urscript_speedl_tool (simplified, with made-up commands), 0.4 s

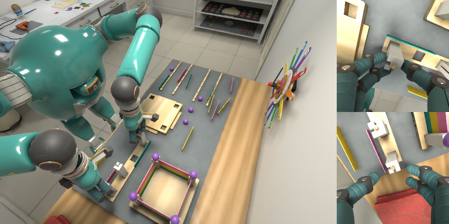R -214 518 141, 1 100 0, 71 0 -70, 41, tips 0 -30 145, 12 29 146, -12 28 147. L -125 555 329, -1 100 0, -15 0 -99, 16, tips 0 19 145, 12 -18 147, -12 -9 146. Camera 651, -2 79 61, 100 3 0

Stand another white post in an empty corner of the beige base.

right: speedl(in_tool([0.000, 0.000, 0.000, 0.00, 0.00, 0.00]), a=5)
right: rq_move(171)
right: set_thumb([0.000, 0.000, 0.000])
right: set_index([0.000, 0.000, 0.000])
right: set_middle([0.000, 0.000, 0.000])
left: speedl(in_tool([0.000, 0.000, -0.003, 0.00, 0.00, 0.00]), a=5)
left: rq_move(255)
left: set_thumb([0.000, -0.037, -0.015])
left: set_index([0.000, 0.033, -0.012])
left: set_middle([0.000, 0.023, -0.012])
